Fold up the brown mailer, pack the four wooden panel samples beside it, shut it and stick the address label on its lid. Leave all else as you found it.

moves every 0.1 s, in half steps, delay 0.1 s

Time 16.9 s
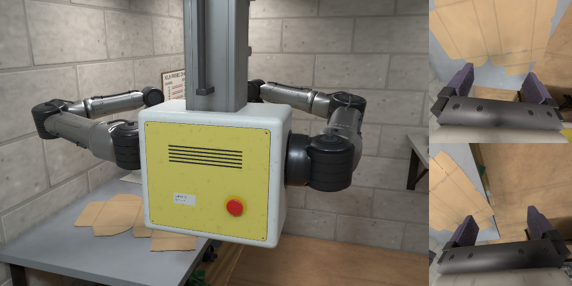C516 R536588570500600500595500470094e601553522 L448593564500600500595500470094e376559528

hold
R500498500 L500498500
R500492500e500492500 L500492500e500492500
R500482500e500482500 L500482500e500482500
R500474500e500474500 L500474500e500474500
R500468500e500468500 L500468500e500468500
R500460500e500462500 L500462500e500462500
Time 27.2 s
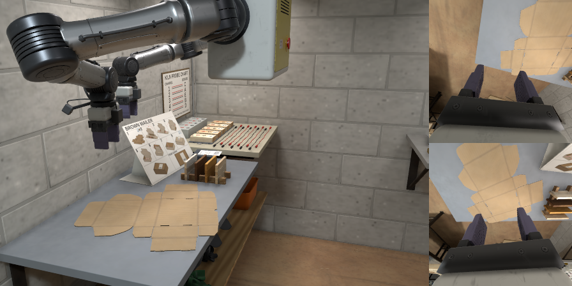C516 R423575592500600497515503599060e476509651 L427578505501600503515497599060e423507425

R533618557497490500500 L529614559502490501500
R530620555497492500500 L527616555503490500500e496578568
R528622551499492502500 L525618552503492500500e503576566
R526624547499492502500 L523618548502492501500e511578564
R524626543500490500500 L521622544502492501500e521580561
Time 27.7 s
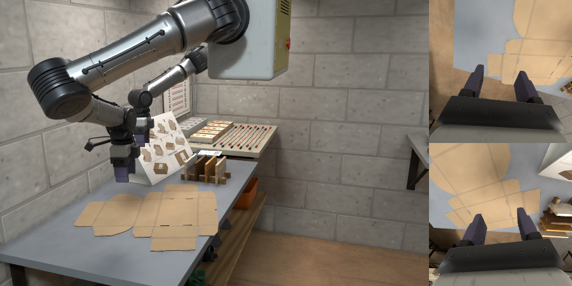C516 R430607606500600495507505600060e487523653 L435609519501600504507496600060e423529444

R521626539500490500500 L517622539502490501500e528576558
R518628534499492502500 L515624535502490501500e533574557
R517630531497492500500 L514626532502492501500e538572558
R517632531497492500500 L514626532503492500500e544570560
R515620527499492502500 L512616528502492501500e547564559
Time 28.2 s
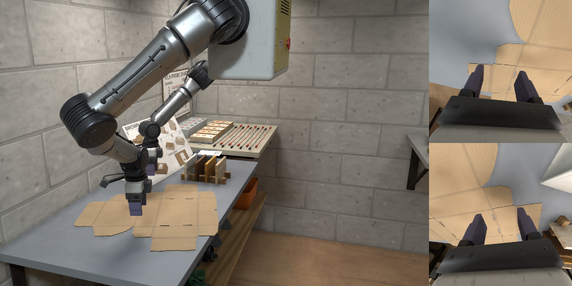C516 R435638614501600494499506600060e489536647 L439638528500600505500495600060e430544456

R509576516 L507574517502494501500e531540539
R502528504 L501528506
hold
hold
hold
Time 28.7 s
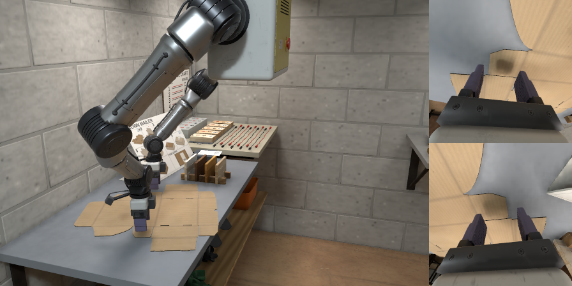C516 R437651617500600494496506600060e490545639 L440651531500600506496494600060e436553465

hold
hold
hold
hold
R500524493 L500526497
R500546486 L501548496
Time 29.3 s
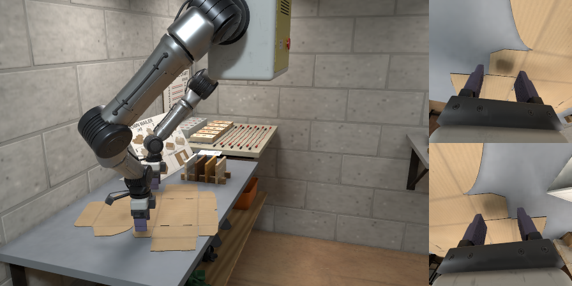C516 R437651617500600494496506600060e489545639 L440651531500600506496494600060e436553465

R503548482 L504546498
R502530487 L500528503
R498512489 L497512515
R500504486 L497504518
R500502483 L498502520
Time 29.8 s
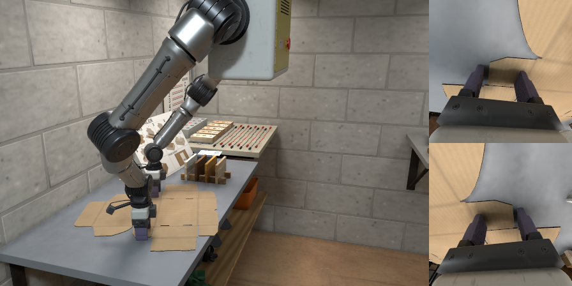C516 R437659614500600495497505600060e488551630 L441659531500600505496495600061e440557470

R499500484 L496500517
R498500486497502500500 L485500504503504500500
R494500484497506500500 L473500496503508500500
R492500477497510500500 L455500491503512502500e484486501
R488500472497512500500 L447500485503514502500e482484502
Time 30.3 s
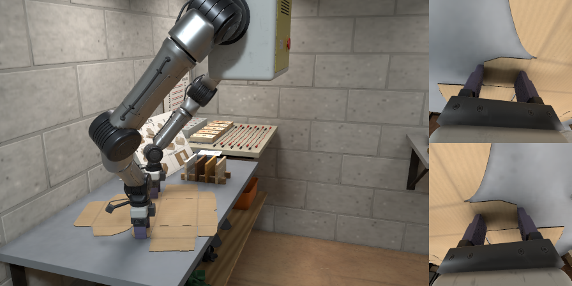C516 R437659612500600495499505600061e488552629 L438659532501600505499495600061e439556471

R487500469497514500500 L445500484504516501500e484484501
R487500466497516500500 L437500483502516501500e484484501
R481500460494518501500 L424500476502518501500e485486504
R484500460496518499500 L432500479503520500500e487488505
R489500460497518500500 L439500482504520501500
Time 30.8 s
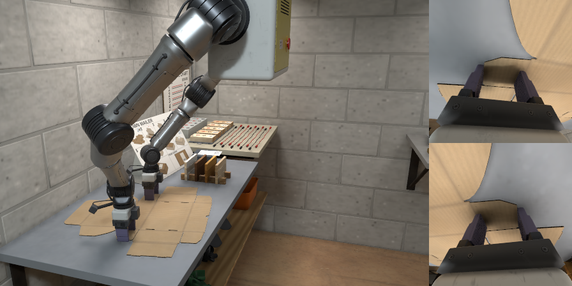C516 R434659607499600495513505599061e486553625 L423659528501600505513495599061e435552472

R487500462497516500500 L443500484502518501500
R486500464496514502500e488500482 L444502486502516501500
R486500464496514502500 L450500487503514500500
R490500466497512500500 L455500488502514501500
R492500470497510500500 L465502490502512501500
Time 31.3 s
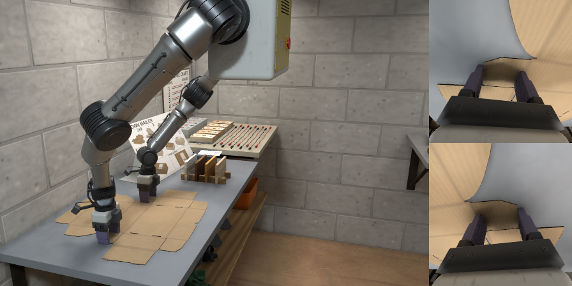C516 R431659600498600495527505596060e483553621 L410659524502600505526495596061e434551474

R497500483497506500500 L484500499
hold
R497494491 L496496502503502500500
R499488492 L505488503
R499480492 L504480508
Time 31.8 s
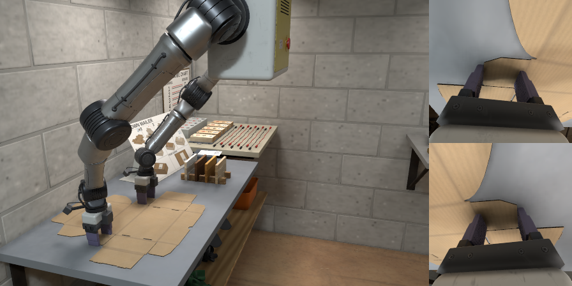C516 R431659598498600495530505595060e483553622 L407659522502600505530495595061e433551473

R497474491 L503474509
R496468485 L505468513
R495462482 L507464517
R493460475 L508462523e479474492
R492464473 L511464527
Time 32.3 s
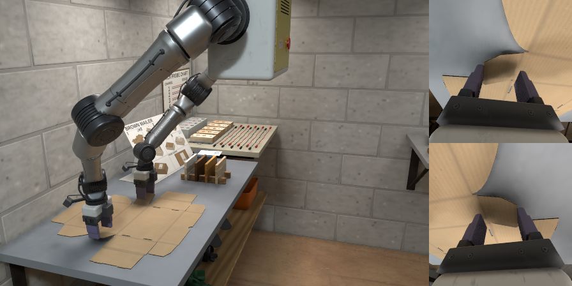C516 R430651596498600495530505595060e483548628 L407651524501600505530495595061e429545470

R491470472 L511468530
R492476473 L511476527
R495486479 L509488518
R499494494 L504496505
R509498528e508490523 L493498471
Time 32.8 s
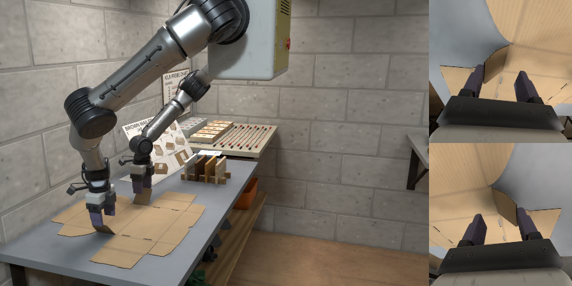C516 R429645591498600495530505595060e481546629 L409645529501600505530495595061e427543470

R522498566500500500500e521484544 L482498434500500500500
R528502590504500498500e527484548 L472504410494500501500
R529512588507500497500e527490538 L472510410492500501500
R528522585509500497500 L475522414491500503500
R525534576511500498500 L476534422491500503500
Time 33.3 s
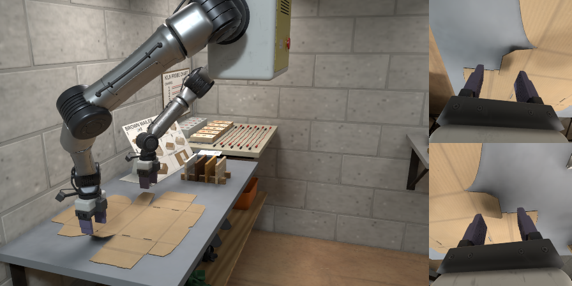C516 R434646609499600498530502595060e487543639 L403646511501600501530498595060e426541459

R515558545507500497500 L486558454493500503500
R504572515 L496572485
R501552496 L503552502
R500520497502500501500 L502522504
L498502503
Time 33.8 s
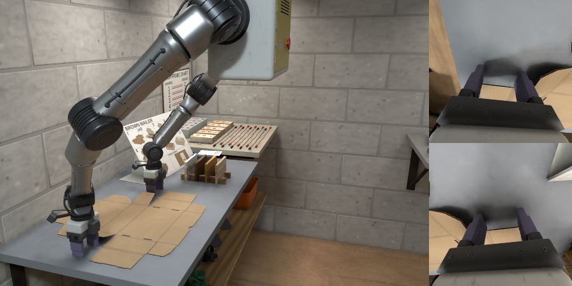C516 R437659617501600502530498595060e488551630 L401659503499600498530502595060e432549464

hold
hold
hold
hold
R498492486 L505490513
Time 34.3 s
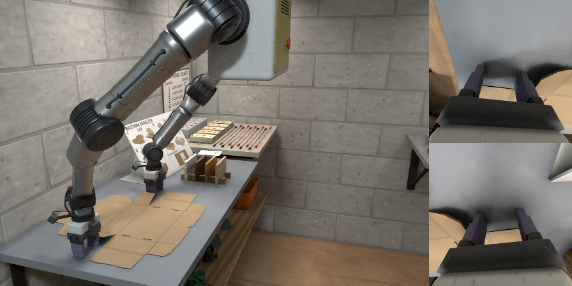C516 R437659617501600503530497595060e488551630 L401659503499600498530502595060e432549464

R495482472 L509480526e485484504
R494474474 L507474525
R495472487 L502472514
R496470485e491480516 L507470515
R495468479e488478514 L508466520
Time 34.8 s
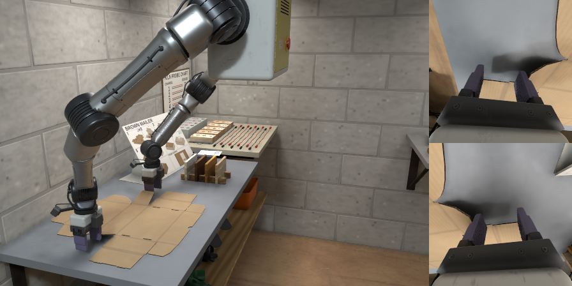C516 R436653612500600503530497595060e487547634 L403653508499600498530503595060e428544463

R489466470 L508466530
R486470464 L510470538
R484478453 L516478547
R483486444 L519486557
R482500439 L520500563
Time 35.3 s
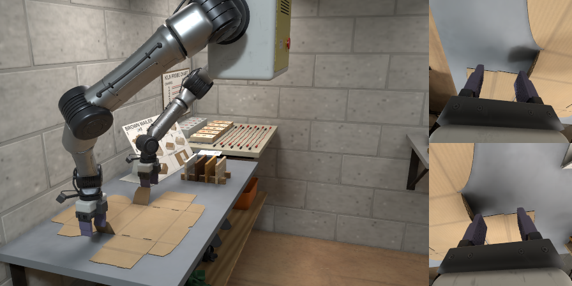C516 R433646603500600503530497595060e483544633 L405646517499600498530503595060e426541466

R482514439 L519514560e507516556
R486528444 L518528554
R487536452 L516536547
R491546464 L514548536
R492552473 L509552526
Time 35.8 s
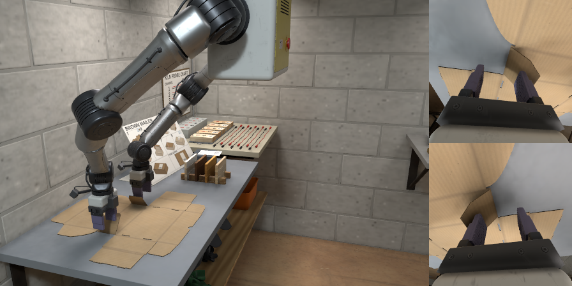C516 R428652589501600502530497595060e479551618 L410652531499600498530502595060e431548480

R496540485 L506538512
R500520493 L502520504
R501510498 L500510500
hold
hold
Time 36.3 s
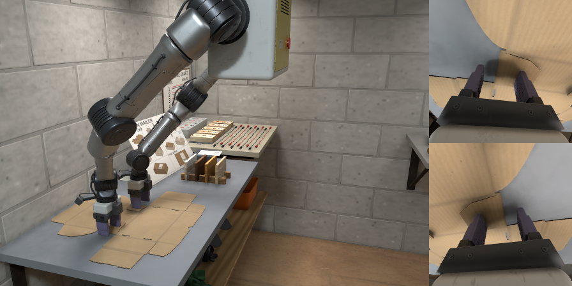C516 R428658586501600502530498595059e479554611 L411658534500600498530502595059e435551485

hold
hold
R504468515e495476543 L494468484
R512432535e498452591 L489432463
R518426569e511446610 L475424434
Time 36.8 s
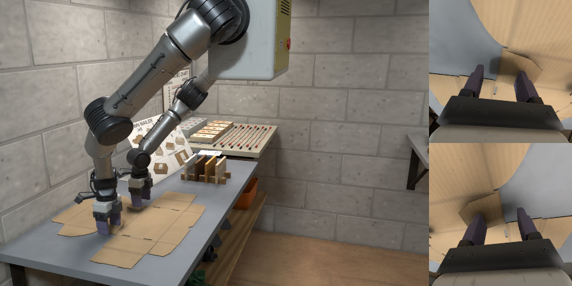C516 R429654588501600502530498595060e479553615 L411654532500600498530502595060e433550482

R531450582e527458597 L478448416
R564482562498500499500e544476580 L519482413501500498500
R591502524496500499500e554492562 L559504429
R605514493494500501500e554504545 L590516448504500498500
R604518477e552512534 L598516461504500498500
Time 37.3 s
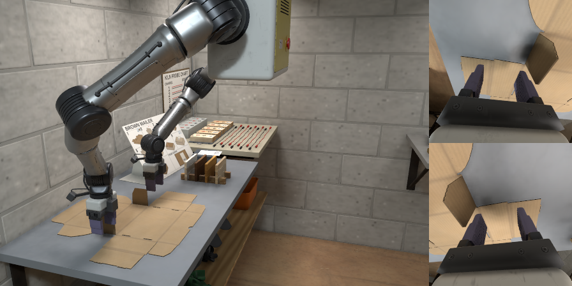C516 R446646600500600500530500595060e490544640 L418646512499600500530501595060e427541456

R596516467496500502500e548516522 L599516469504500498500e521514456
R597518463494500501500e547520516 L600516475504500498500e525518464
R598516461494500501500e548522512 L604516477505500496500e531522466
R595516461496500499500e549524507 L601518478504500498500e536526466
R596516460494500501500e551526504 L601516478506500499500e539528469
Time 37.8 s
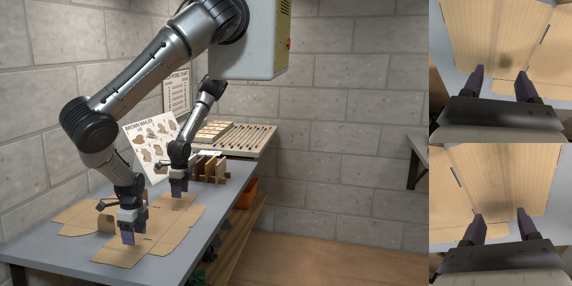C516 R471650590499600496530504595060e502549644 L444650505501600504530496595060e435547446

R590516462e548524502 L595516479506500499500e539528471
R559510475497500500500 L561510486
L521504495
R496500502
R496500502
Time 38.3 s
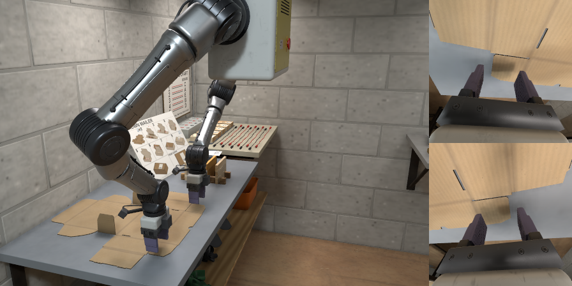C516 R483653585498600494530506595060e509553644 L457652503502600506530494595060e440550442

hold
hold
L500500500
hold
R500504500 L503504500
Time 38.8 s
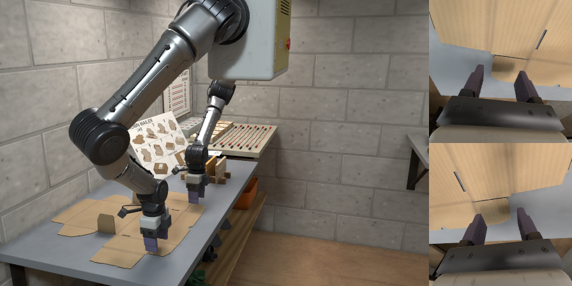C516 R483653585498600494530506595060e509553644 L457652503502600506530494595060e440550442

R497520498 L500520503
R495536497 L501536506500498500500
R495536494 L504536508
R496524492 L503526509
R494512488 L502514514
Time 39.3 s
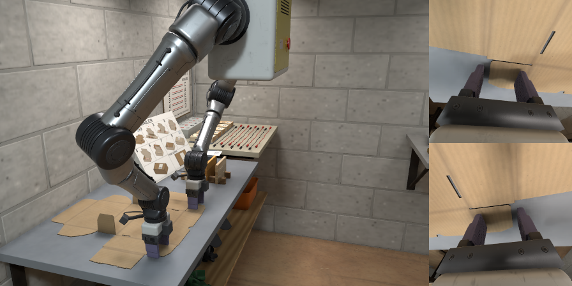C516 R482659584498600494530506595060e508556640 L458659504502600506530494595060e443554446

R494504484 L503504517
R495502482 L505502518
R496500485 L502500514
R498496489 L501496506
R497490493 L501490506
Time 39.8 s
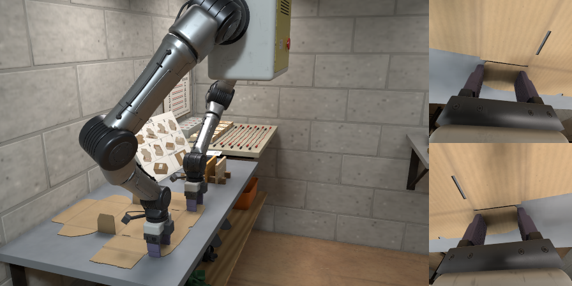C516 R482659582499600495530505595060e508557638 L458659506501600505529495595061e443555448

R499480492 L501480508e490490498
R497474491e493488510 L502474511e487486498
R495466487e490486510 L504466515
R494462481e490486510 L506462519
R493460475 L507460525
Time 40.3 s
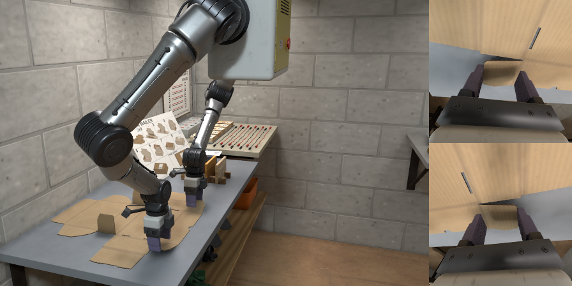C516 R481652581499600495530505595061e506554641 L459652507501600505530495595061e440552446

R492464470 L508462527
R492470470 L508468530
R493476471 L508478527
R495486479 L505488521
R499496492 L501496506
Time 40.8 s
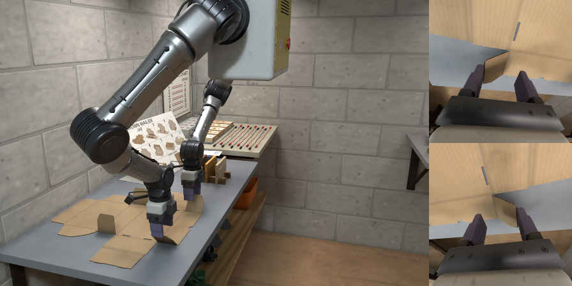C516 R480645575499600495530505595060e504553641 L460645512501600505530495595061e438551448

R509500528 L491498472
R520500565500498500500 L479498436500500500500e497472449
R529502588504500498500 L473502413496500502500e496466443
R528510590507500497500 L471510412493500503500
R525522586509500497500e523478530 L475522414489500502500
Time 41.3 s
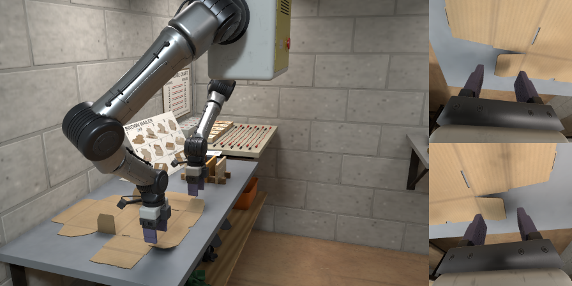C516 R484646591500600497530503595060e511548650 L455646497500600503530497595060e438545437

R523534575511500498500e516490516 L477534421489500502500
R512556545e504514491 L486558454
R505572513e496532468 L496572485
R501552498e493528471 L503552502
R501520498e499512487 L500518503499500502500
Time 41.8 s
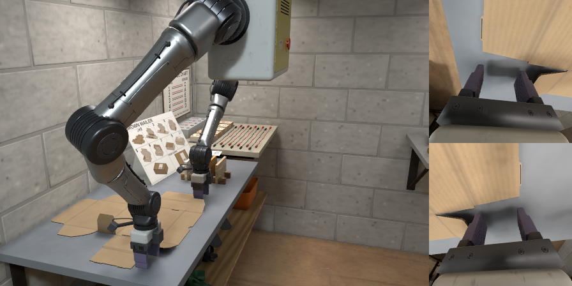C516 R488659601501600502530498595060e512551647 L453659487500600498530502595060e441549438

hold
hold
hold
R496488485 L501490516
R492476473 L505478528
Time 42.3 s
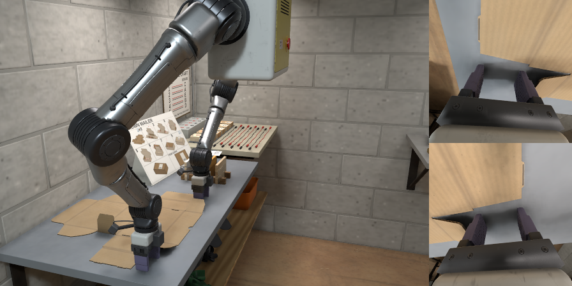C516 R488659601501600502530498595060e512551647 L452659487499600497530503595060e441549438

R490472476 L504474525
R494476488 L502476514
R494472484 L504472515
R493468478 L507468522
R492466470 L508466530
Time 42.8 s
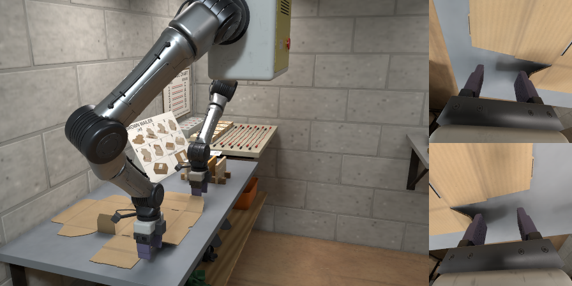C516 R485651595500600502530498595060e511549648 L454651493499600498530503595060e439548438

R489470463 L511470537e487496518
R485478451 L515478549e488504531
R481486443e469514471 L516486557e493514541
R481500440e467520460 L519500560e501522547
R481514440 L519514560e505528552
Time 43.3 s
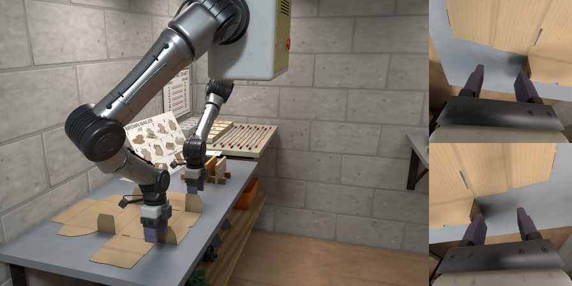C516 R482646582500600502530498595060e505552643 L458646506499600498530503595060e438550446

R484528445 L518528554e511530554
R487536452 L517538546
R489546463 L512546535
R492550473 L509550526
R496538485 L505538513
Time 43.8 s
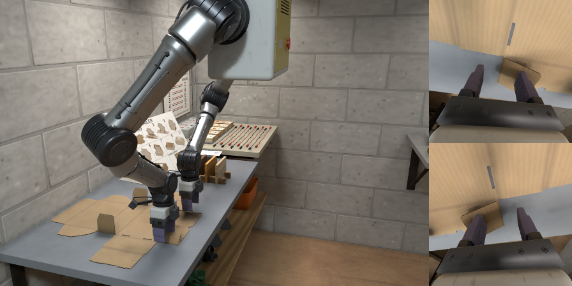C516 R478656571501600502530498595060e501560630 L461656517499600497530503595060e442558459

R499520494 L501520506
L500510503
R500510500
hold
hold
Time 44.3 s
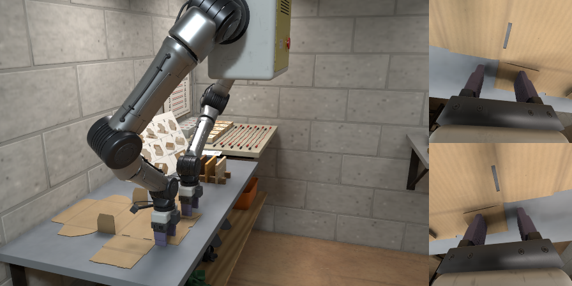C516 R478658570500600501530499595059e502560629 L461658518500600498530502595059e443558459

hold
R506468516 L496468485
R511430537e500462559 L488432465e468460451
R519426567e513448580 L477428435e465446427
R520450587e527448580 L468450417e476446420
R511478593498500499500e529454567 L458476417501500498500e484452428
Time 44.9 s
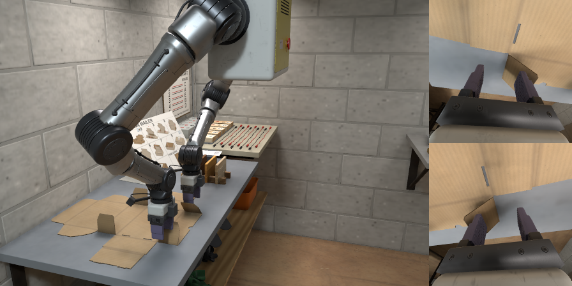C516 R480646580500600502530498595060e505552643 L458646509499600498530502595060e437549446

R488496587497500500500e519458550 L442496436504500498500e489458446
R469506583496500502500e509466536 L426506449506500499500e489464463
R462512579494500501500 L426512456506500499500
R458520571494500501500 L425520465506500499500
R448526564494500501500 L421526477507500497500
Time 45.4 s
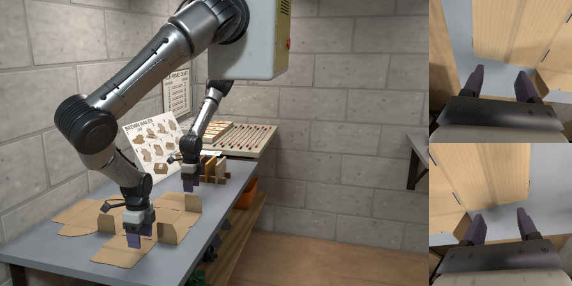C516 R476646601500600498530502595060e507544652 L442647494500600502530498595060e435541437

R444530559493500503500 L418528484
R445528552 L426528487504500498500
R464516534 L454518492e489498519
R486506512499500502500 L481506496e493496510
Le498498503
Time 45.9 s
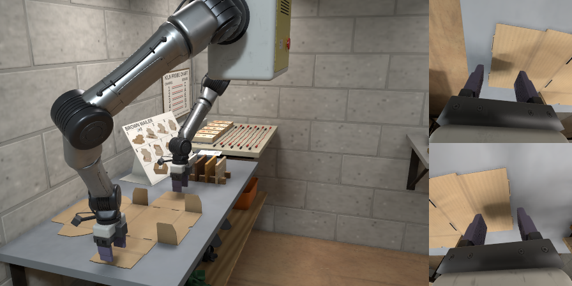C516 R464652613498600495530506595060e504543650 L426653490502600505530494595060e432540440

hold
hold
hold
R500520493504500498510e485512483 L504522508499500502510
R498540486e480524466 L509540516496500502500
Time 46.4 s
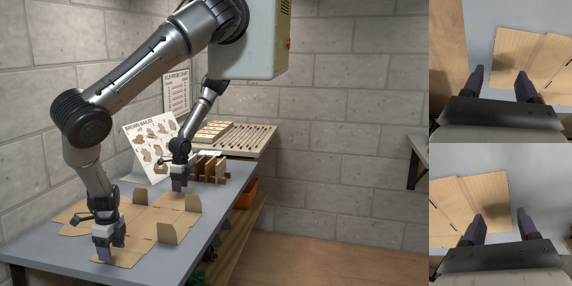C516 R464653613498600494530506595060e503544649 L425653490502600505530494595060e432541442

R497538483 L509538516
R498524489501500498500 L505522511
R495510489 L504512512
R494504484 L504504515
R496504485 L504504515
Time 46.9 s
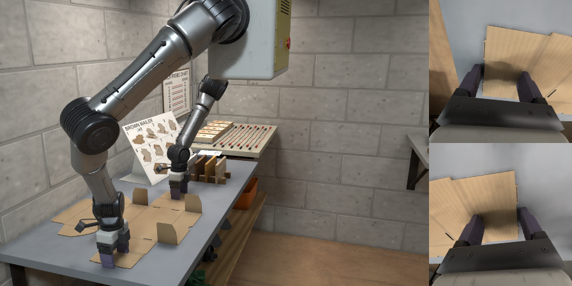C516 R463659610499600496530504595070e500548644 L427659494501600503530496595070e434546447

R498504489502500501500 L505504511497500500500
R499500492512500496500 L503500507488500504500
R498494489523500492500 L504494508475500507500
R496488488526500491500 L503488509475500507500
R496482485519500494500 L504482512481500506500
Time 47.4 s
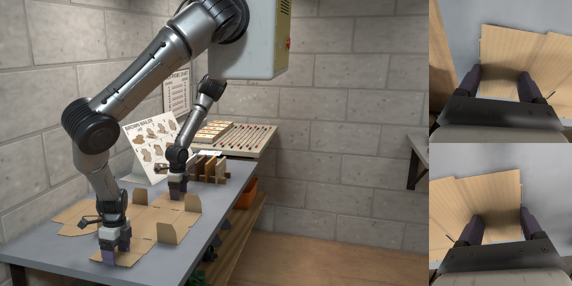C516 R463658609503600508530491595070e498549641 L427658495497600492530509595071e433546451

R495470482507498497500 L506472516493500503500e484486509
R493460478496498502500 L508460523504500498500
R492458473487500505500 L508456530513500495500
R490460469481500506500e504476525 L510458531519500494500
R491462467478500507500e504478522 L510464534522500493500
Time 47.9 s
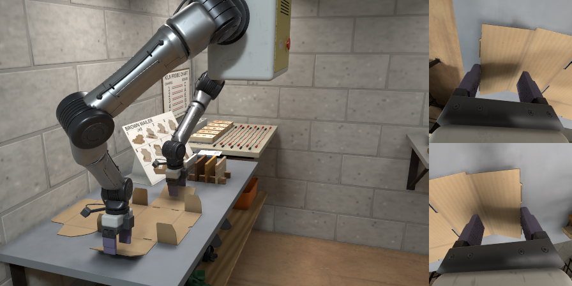C516 R462650606503599510530490595071e497544646 L428650498497599490529510595071e430541448

R491468467478498507500 L509470533522500493500
R494480474482498505500 L508480527518500495500
R496488485488500504500 L506488516
R502482501 L500482500507500497500
R508468510497494500524 L497470493504500498524
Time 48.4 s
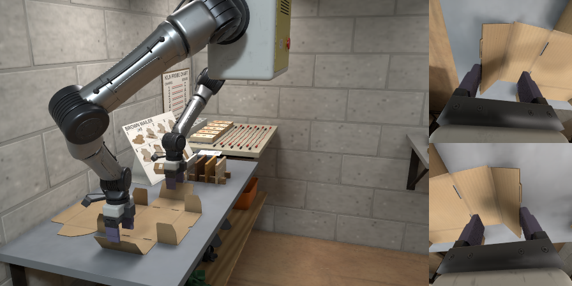C516 R460643601499600497530503595070e499541650 L430643503501600502530498596070e429538444

R514462498502470501500 L503466524
R520464475505446503500e483476507 L514474568500500500500e486502541
R526470459507432505500 L527494594e489522572
R526478455508428503500 L527514597499500502500e499534585
R530492450508428503500 L530524594497500500500e510540587
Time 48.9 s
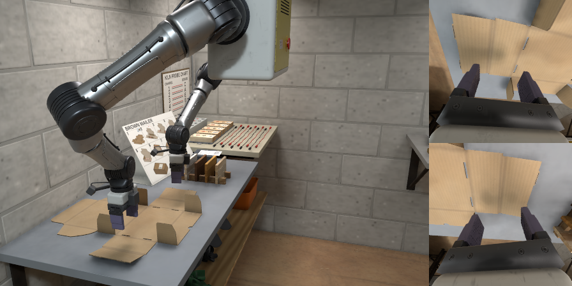C516 R465635596497600500491500600081e495536651 L433638516501600503530497596083e427540455

R530502450507428505500 L530526594e515538591
R531508448507428505500 L528534593499500502500e522540591
R531510448508428503500e477518467 L527544587499500502500e531542592
R532510447508428503500e487526466 L528554583e540544593
R534512448508430503500e495530469 L525554573499500502500
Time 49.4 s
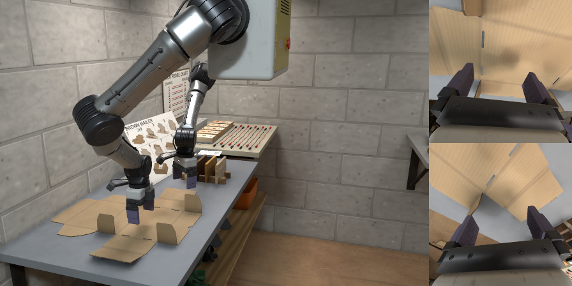C516 R473636583493600503432492573094e488539643 L440648539500600501529499596094e434551479

R531512448508430503500e497532469 L515536545
R529512452505434503500e507534473 L504512515
R517508468503458502500e509522484 L497500498
R506502487502484501500e505510493
hold
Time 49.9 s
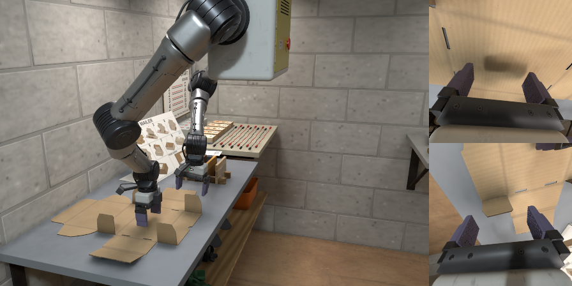C516 R480638572488599503406488530094e489545638 L443654547500600500529500596094e438554486

hold
hold
hold
hold
R494530501 L499524504
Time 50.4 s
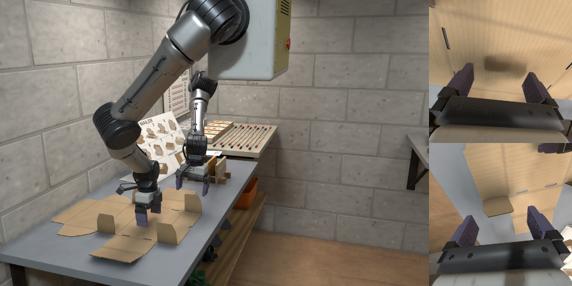C516 R480638572488599504405488530094e489546638 L443654547500600500529500596094e438554486

R491562499 L500544507
R496576499 L504542505
R498568499 L502524501
R498542503
L500520500500500500500
